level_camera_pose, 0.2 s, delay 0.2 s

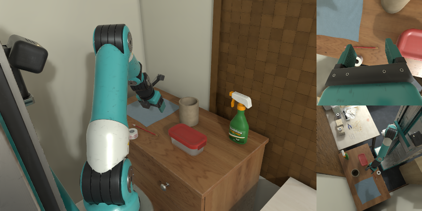R -54 549 961, 24 86 46, 86 3 -50, 73. Camera 698, -3 50 87, 100 7 0
R486637490524586546586503450073

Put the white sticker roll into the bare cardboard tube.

R463641484521577560594501465078
